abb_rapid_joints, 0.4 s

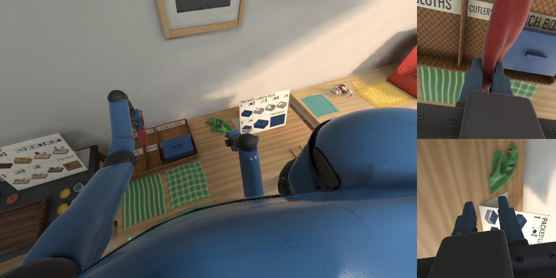R joints 11 -17 140 4 -87 -100, 423 -266 1080, 58 -4 -81, 81 2 58, 32. L joints -2 47 54 0 -101 2, 689 188 1063, 0 0 -100, -1 -100 0, 16. Torso joints 815. Base. Camera 93 -24 1726, 49 -18 -85, -35 -94 0
T_ROB_R: MoveAbsJ [10.8,-17.1,139.6,4.0,-86.8,-100.4], vmax, fine, tool0;
T_ROB_R: g_MoveTo 31.7;
T_ROB_L: MoveAbsJ [-2.5,47.3,53.8,0.2,-101.2,1.8], vmax, fine, tool0;
T_ROB_L: g_MoveTo 15.8;
Set_torso [815.4];
Set_base [0.0,0.0,0.0];

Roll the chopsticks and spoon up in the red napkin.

T_ROB_R: MoveAbsJ [11.0,-17.1,139.6,4.1,-86.8,-100.5], vmax, fine, tool0;
T_ROB_L: MoveAbsJ [-2.5,47.3,54.0,0.2,-101.4,1.8], vmax, fine, tool0;
T_ROB_L: g_MoveTo 14.5;
Set_base [-2.0,-17.4,0.0];
